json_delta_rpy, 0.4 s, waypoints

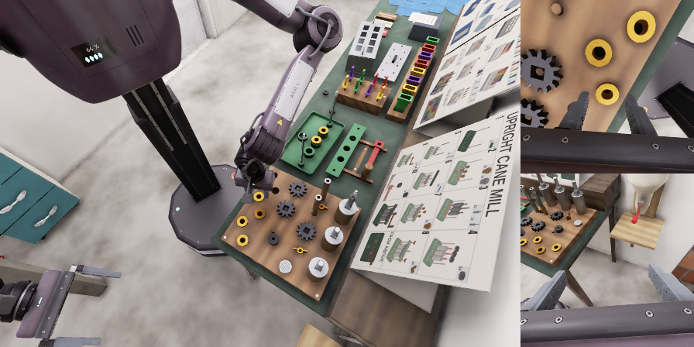R 462 -284 213, 47 67 -57, 82 -57 0, 110. L 339 145 38, 0 0 -100, -70 -71 0, 49. Base. Camera 680 18 766, -47 20 -86, 53 84 -9

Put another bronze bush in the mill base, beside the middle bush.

{"right": {"position": {"x": 0.1, "y": 0.0, "z": 0.0}}, "left": {"position": {"x": -0.8, "y": 0.3, "z": -23.3}, "rotation": {"roll": 0.0, "pitch": 0.0, "yaw": -0.1}}, "base": {"forward": 0.1, "left": -0.1, "turn_left": 0.0}}
